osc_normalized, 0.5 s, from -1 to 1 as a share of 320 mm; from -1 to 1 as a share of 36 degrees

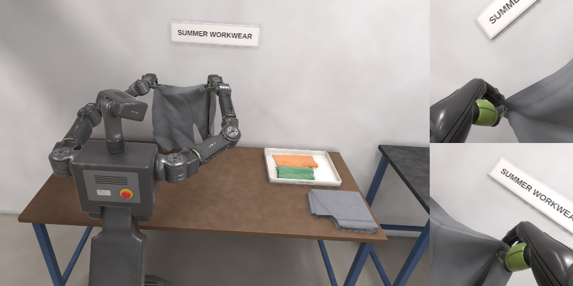R 745 -322 485, 67 20 -72, 69 20 70, 0, tips 15 46 120, 16 61 125, 3 58 124, -13 54 121, -28 56 109. L 757 -8 468, 69 -4 -72, -72 2 -69, 0, tips 20 -50 120, 22 -60 127, 4 -50 123, -12 -50 121, -27 -52 110. Base. Camera -963 -369 1154, 85 0 -52, 3 -100 5

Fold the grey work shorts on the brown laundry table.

[0.004, 0.014, -0.143, 0.006, -0.022, 0.024, 1.00, 0.000, 0.000, 0.000, 0.000, 0.000, 0.000, 0.000, 0.000, 0.000, 0.000, 0.000, 0.000, 0.000, 0.000, 0.000, 0.005, 0.015, -0.162, -0.002, -0.017, 0.001, 1.00, 0.000, 0.000, 0.000, 0.000, 0.000, 0.000, 0.000, 0.000, 0.000, 0.000, 0.000, 0.000, 0.000, 0.000, 0.000, 0.000, 0.000, 0.000]
